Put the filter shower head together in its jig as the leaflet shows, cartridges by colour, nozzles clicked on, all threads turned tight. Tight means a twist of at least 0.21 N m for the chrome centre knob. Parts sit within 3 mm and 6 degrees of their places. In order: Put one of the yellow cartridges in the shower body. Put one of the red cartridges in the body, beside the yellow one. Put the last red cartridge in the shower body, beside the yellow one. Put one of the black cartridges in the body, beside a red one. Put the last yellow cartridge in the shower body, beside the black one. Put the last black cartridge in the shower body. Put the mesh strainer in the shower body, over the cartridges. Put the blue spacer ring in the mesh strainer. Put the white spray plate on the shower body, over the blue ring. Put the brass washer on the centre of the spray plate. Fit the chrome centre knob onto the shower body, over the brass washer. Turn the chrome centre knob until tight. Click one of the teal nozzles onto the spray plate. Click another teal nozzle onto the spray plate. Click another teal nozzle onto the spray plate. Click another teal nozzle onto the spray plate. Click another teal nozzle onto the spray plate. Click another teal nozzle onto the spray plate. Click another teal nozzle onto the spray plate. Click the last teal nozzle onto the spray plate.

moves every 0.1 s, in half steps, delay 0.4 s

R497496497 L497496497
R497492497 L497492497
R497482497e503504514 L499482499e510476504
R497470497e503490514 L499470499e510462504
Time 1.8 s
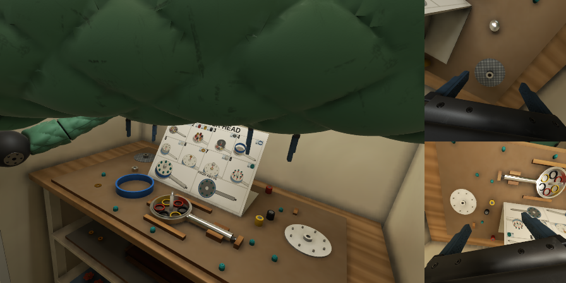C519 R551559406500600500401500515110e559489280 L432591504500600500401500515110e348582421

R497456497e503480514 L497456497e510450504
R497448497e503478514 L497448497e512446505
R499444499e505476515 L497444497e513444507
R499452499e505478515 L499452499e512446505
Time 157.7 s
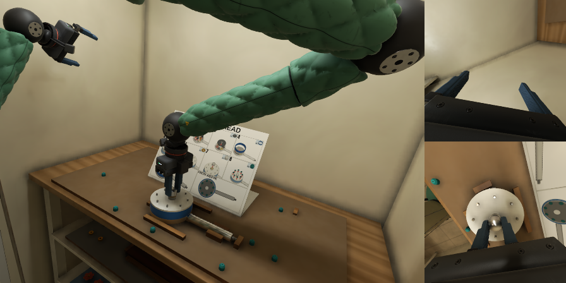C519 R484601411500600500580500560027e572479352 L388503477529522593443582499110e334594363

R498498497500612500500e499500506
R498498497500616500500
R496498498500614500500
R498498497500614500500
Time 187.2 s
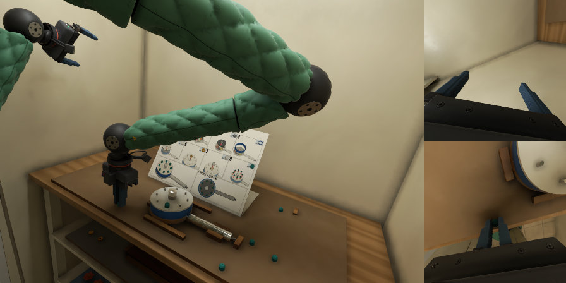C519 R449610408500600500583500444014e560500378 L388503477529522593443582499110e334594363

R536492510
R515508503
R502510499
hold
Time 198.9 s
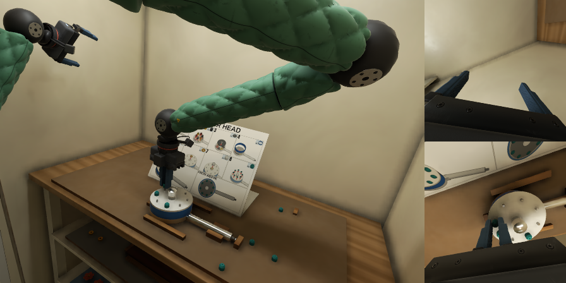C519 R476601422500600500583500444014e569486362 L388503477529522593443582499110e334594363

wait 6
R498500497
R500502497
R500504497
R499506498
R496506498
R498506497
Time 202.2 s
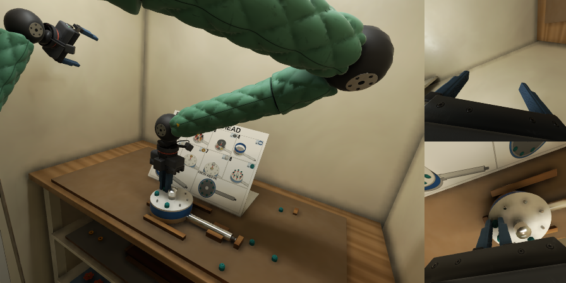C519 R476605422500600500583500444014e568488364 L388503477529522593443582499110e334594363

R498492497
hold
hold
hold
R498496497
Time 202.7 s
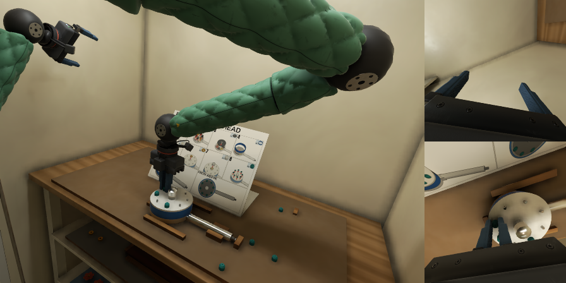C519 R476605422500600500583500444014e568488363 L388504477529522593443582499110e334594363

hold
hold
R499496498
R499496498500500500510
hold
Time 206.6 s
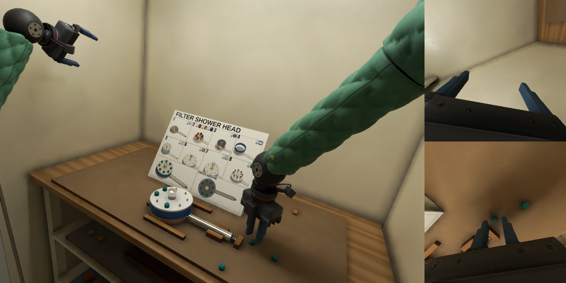C519 R547614384500600500553500415029e574458314 L388503477529522593443582499110e334594363

R499498498
hold
R499496498500500500471
hold
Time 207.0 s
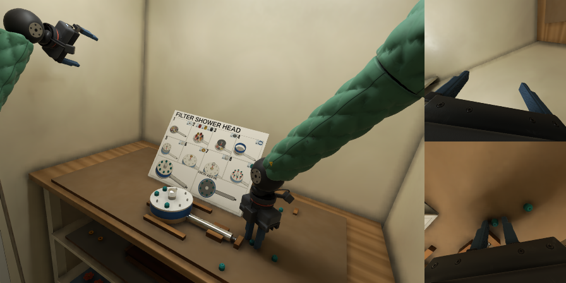C519 R546617384500600500553500415029e575459316 L388503477529522593443582499110e334594363

hold
hold
hold
hold
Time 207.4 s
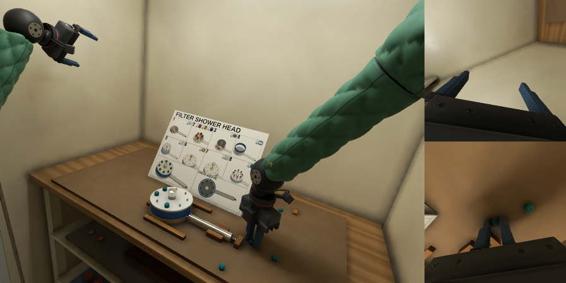C519 R547617384500600500553500415014e575459316 L388503477529522593443582499110e334594363

R496480498
R491460502
R467438513
R438428528e498498484
R409442545
R387464557
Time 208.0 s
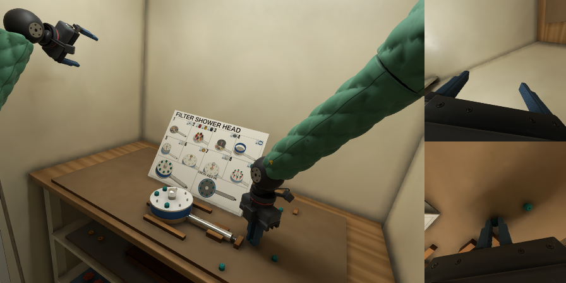C519 R546613384500600500553500415014e574457313 L388503477529522593443582499110e334594363

R379480563
R381482561500500500500
R383482557
R393484552
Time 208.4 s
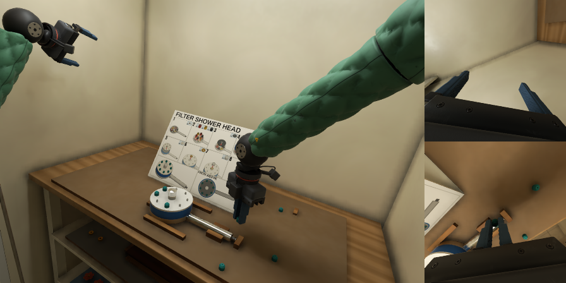C519 R529602393500600500553500415014e575459315 L387503476528522593443582499110e333594363

R411490541
R432498530
R459508516
R482514506
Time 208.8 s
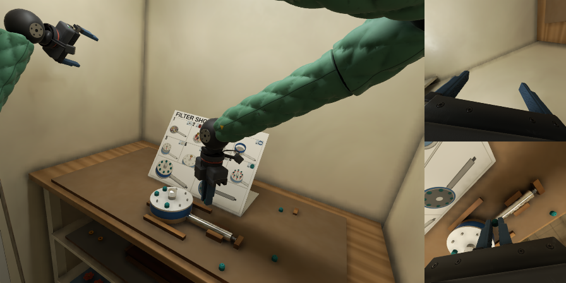C519 R506599405500600500553500415014e575469332 L388504477529522593443582499110e334594363

R494510499
hold
R499498498
hold
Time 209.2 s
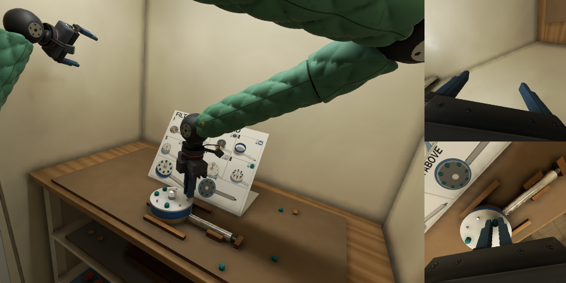C519 R496601410500600500553500415014e574475341 L388503477529522593443582499110e334594363

hold
hold
hold
hold
hold
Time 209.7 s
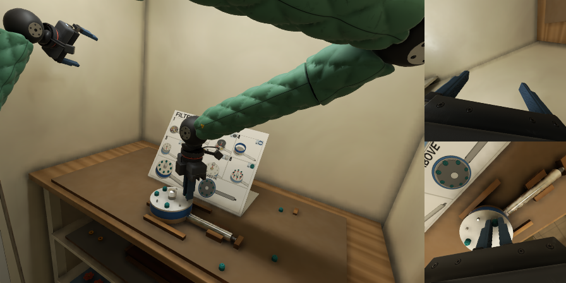C519 R496602410500600500553500415014e574475342 L388504477529522593443582499110e334594363

hold
R499496496
hold
hold
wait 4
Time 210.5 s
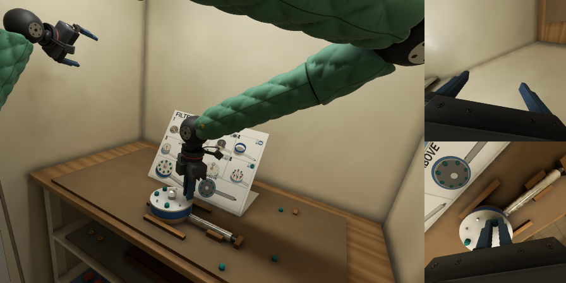C519 R496601410500600500553500415014e574475341 L388503477529522593443582499110e334594363

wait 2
R496500498
R496504498
R499506498
R499504498
R498504497
R498506497
R499506498
hold
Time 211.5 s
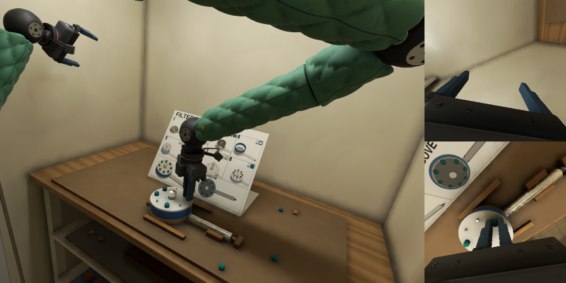C519 R496603410500600500553500415014e574476342 L388503477529522593443582499110e334594363

hold
R499506498
R499510498
R499514498
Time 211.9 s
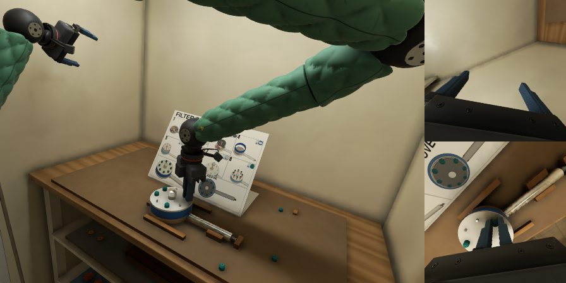C519 R496603410500600500553500415014e574476343 L388503477529522593443582499110e334594363

R498518497
R498520497
R498524497
R498524497
R498528497
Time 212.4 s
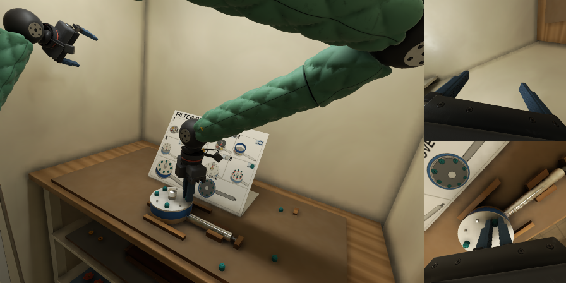C519 R496604410500600500553500415014e574476343 L388503477529522593443582499110e334594363

R498532497
R499498498
hold
hold
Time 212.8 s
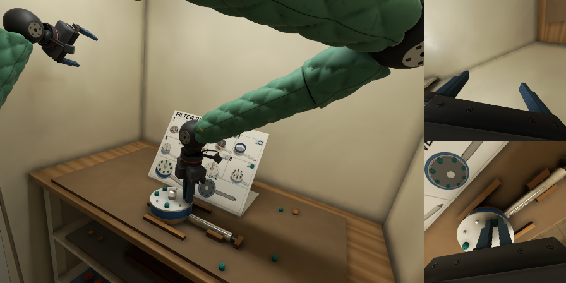C519 R496605410500600500553500415015e574477344 L388503477529522593443582499110e334594363

hold
hold
hold
hold
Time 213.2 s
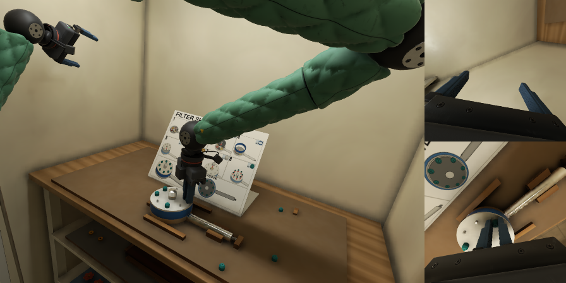C519 R496605410500600500553500415014e574477343 L388504477529522593442582499110e334594363

R496496498
R496494498
R496492498
hold
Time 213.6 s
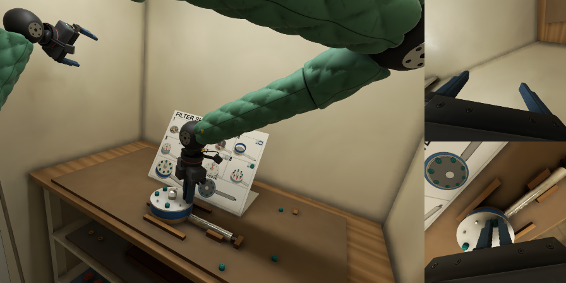C519 R496605410500600500553500415014e574477343 L388503477529522593443582499110e334594363

hold
hold
R498496497
hold
hold
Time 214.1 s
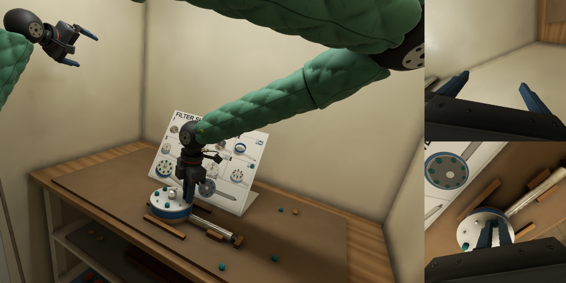C519 R496605410500600500553500415014e574477343 L388503477529522593443582499110e334594363

hold
R499496498500500500510
R499496498500500500509
hold
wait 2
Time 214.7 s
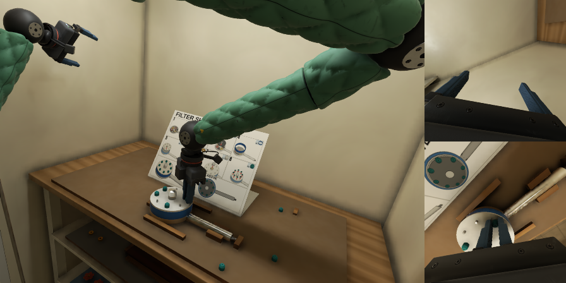C519 R496605410500600500553500415014e574477343 L388503477529522593443582499110e334594363

R500486497
R503468498502500499506 L498498497
R532462496502502499500
R570466492500504500500
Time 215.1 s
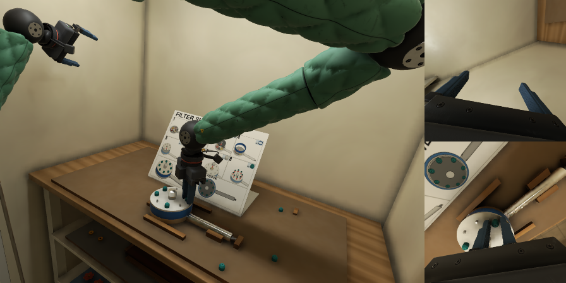C519 R496605410500600500553500415023e574477343 L388503477529522593443582499110e334594363

R604480491500506500500
R621496490500508500500
R625506492500508500500
R629506494500508500500
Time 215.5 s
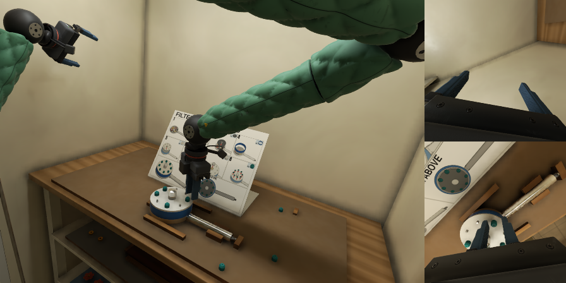C519 R504599410500600500552500414029e575471335 L388504477529522593443582499110e334594363

R629506494500508500500e501478462
R627506491500508500500e498488468
R630504491502508499500
R628506492500508497500
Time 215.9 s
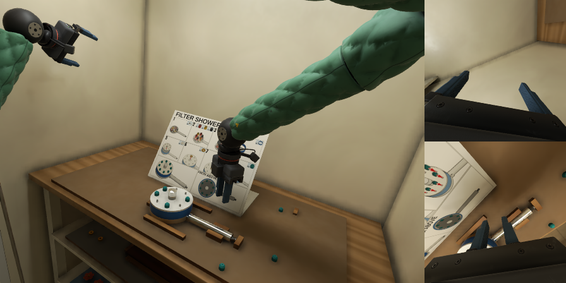C519 R530600408500600500547500412029e575462323 L388504477529522593443582499110e334594363

R621508510499508498500
R620512534500510500500
R592516561502508499500
R562520581500506497500
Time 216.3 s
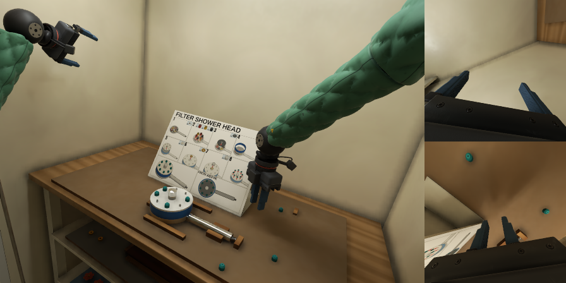C519 R558601407500600500542500409029e575459317 L388504477529522593443582499110e333594363

R532522581500506497500
R516522566
R505520539502502499500
R499516516
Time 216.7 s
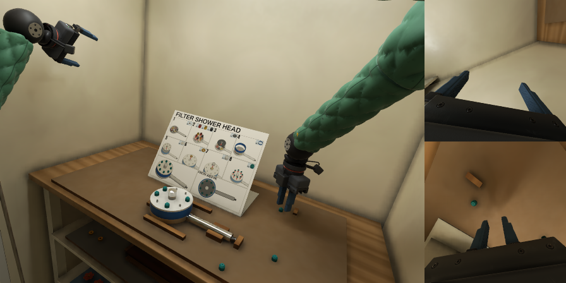C519 R578606418500600500536500407029e575464325 L388504477529522593442582499110e333594363

R497510502
hold
hold
hold
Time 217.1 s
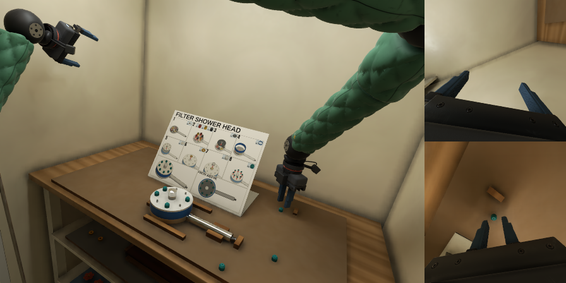C519 R581611428500600500534500406029e575470334 L388504477529522593443582499110e333594363

hold
hold
hold
hold
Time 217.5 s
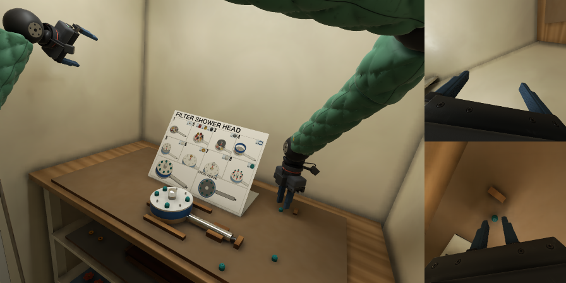C519 R581611429500600500534500406029e575470335 L388504477529522593443582499110e333594363

R499502498
R497510500
R497518500
R499518498
R498514497
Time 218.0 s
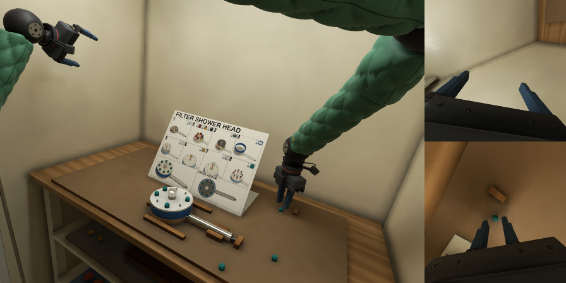C519 R581612429500600500534500406029e575470335 L388504477529522593443582499110e333594363

R498508497
R498502497
hold
R498496497500500500471
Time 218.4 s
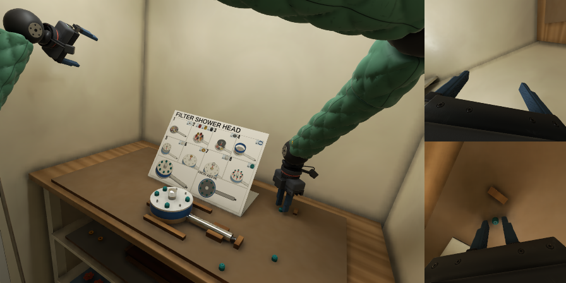C519 R581616429500600500534500406029e575472337 L388504477529522593443582499110e333594363

hold
hold
hold
R497498500
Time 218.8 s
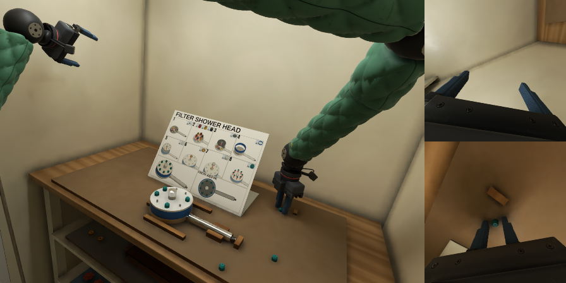C519 R581617429500600500534500406029e575472338 L388504477529522593443582499110e333594363

hold
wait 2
R498482497
R493468490
R480454465
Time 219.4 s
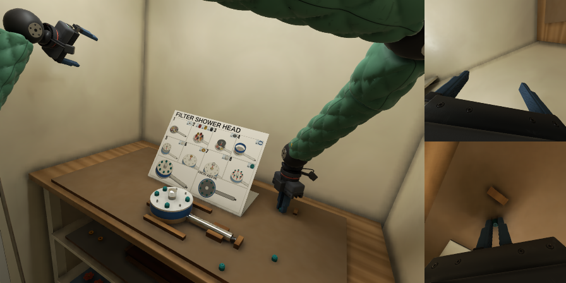C519 R581617429500600500534500406013e575473338 L388504477529522593443582499110e333594363

R464448437500496500500
R450454409500494500500
R438466396498494501500e500462434
R423474403498494501500e497472444
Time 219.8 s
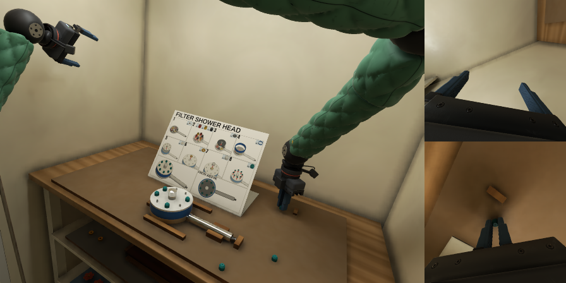C519 R579612426500600500534500406013e575469333 L388504477529522593443582499110e333594363

R407476425500492500500e497478460
R391480457500492500500e499488486
R381484490498492501500e501510512
R377486517498492501500
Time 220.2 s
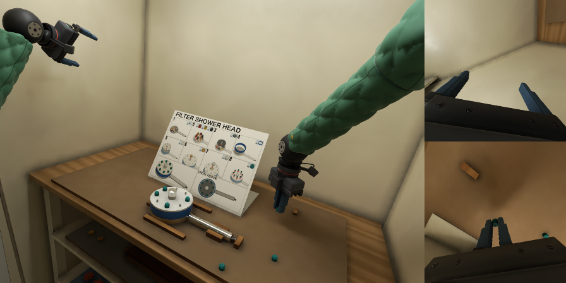C519 R567604407500600500538500408013e575459318 L388503476529521593443582499110e333594363

R375488531498492501500
R377488537500492500500
R381488536500492500500
R380486537501494502500
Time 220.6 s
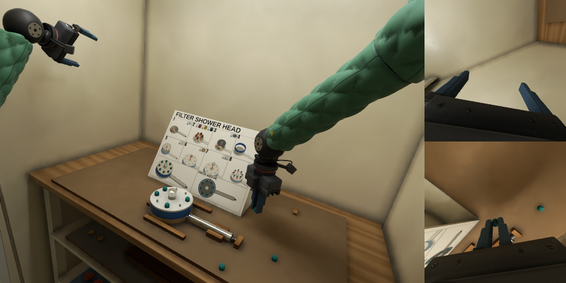C519 R543601403500600500544500410013e575459317 L388504477528522593443582499110e333594363

R380488537501494502500
R390490534500494500500
R402492530500494500500
R421498523500496500500
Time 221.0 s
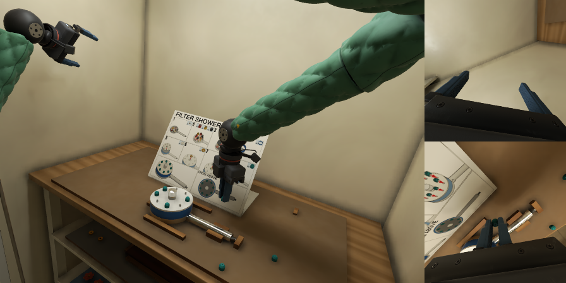C519 R518599411500600500548500412013e575467330 L388504477529522593443582499110e334594363

R441506515500496500500
R468512507e492520539
R486514501
hold
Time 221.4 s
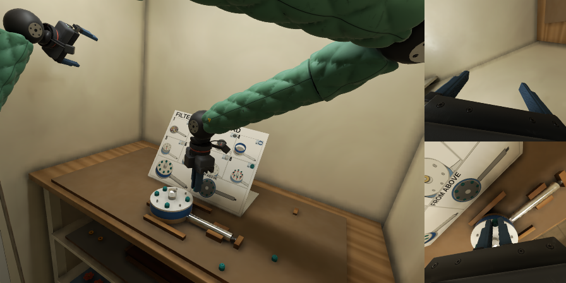C519 R498598418500600500552500414013e574476343 L388504477529522593443582499110e334594363

R498502497
hold
hold
hold
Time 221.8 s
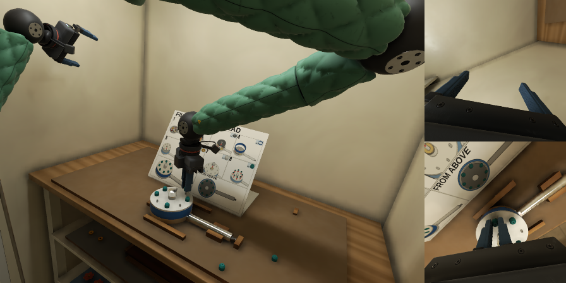C519 R494601419500600500553500415013e573479348 L388504477529522593443582499110e334594363

hold
hold
hold
hold
R499498496
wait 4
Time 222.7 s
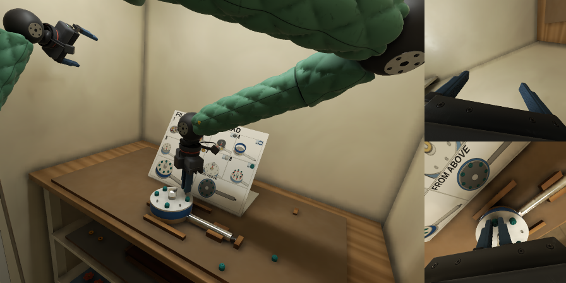C519 R494601420500600500553500415013e573479349 L388504477529522593443582499110e334594363

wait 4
R498498497
R498500497
R498504497
R499506498
R499506498
R499506498
hold
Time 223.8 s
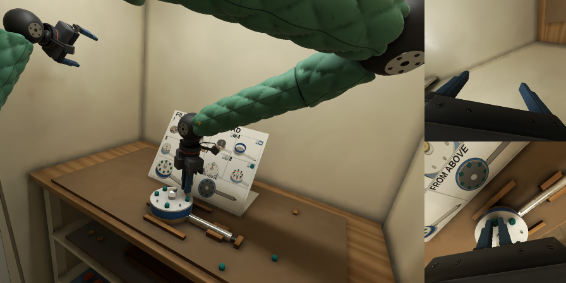C519 R494602419500600500553500415013e573479349 L388504477529522593443582499110e334594363

hold
R499506498
R499512498
R498516497
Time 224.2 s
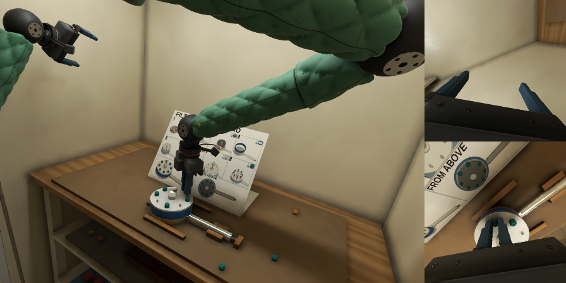C519 R494603419500600500553500415013e573480349 L388504477529522593443582499110e334594363

R498518497
R498522497
R498526497
R498526497
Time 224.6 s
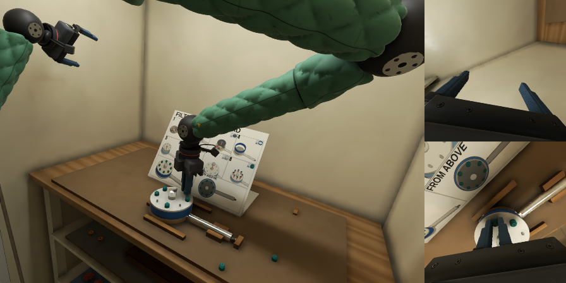C519 R494603419500600500553500415013e572480349 L388504477529522593443582499110e334594363

R499498498 L499498498
hold
hold
hold
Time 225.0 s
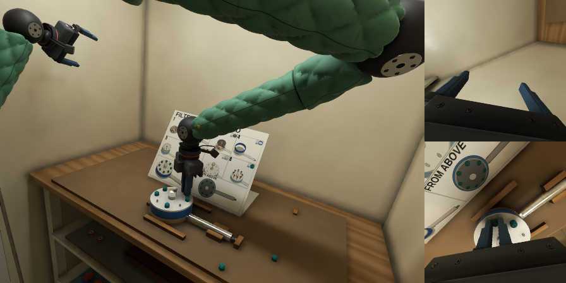C519 R494605419500600500553500415014e572481350 L388504476529522593443582499110e334594363

hold
hold
R496492498
R496490498
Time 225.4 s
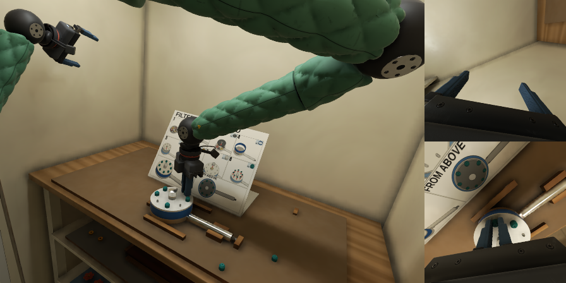C519 R494605419500600499553500415013e572480350 L388504477529522593443582499110e334594363

R498490497
hold
hold
hold
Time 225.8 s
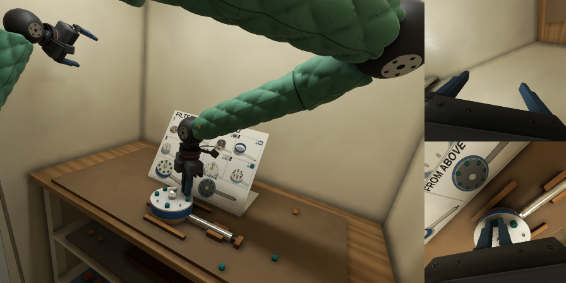C519 R494604419500600500553500415013e572480350 L388504477529522593443582499110e334594363

R498496497
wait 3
R498496497
hold
hold
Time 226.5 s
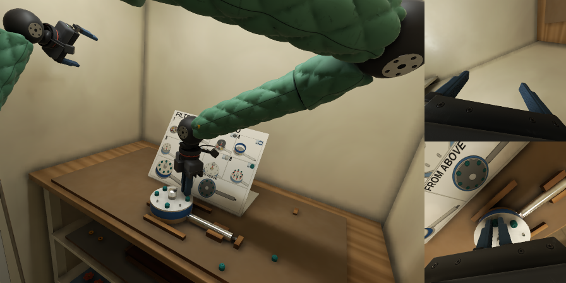C519 R494604419500600500553500415013e572480349 L388504477529522593443582499110e334594363

hold
R498496497500500500510
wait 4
R500488497
R501472494500500500506
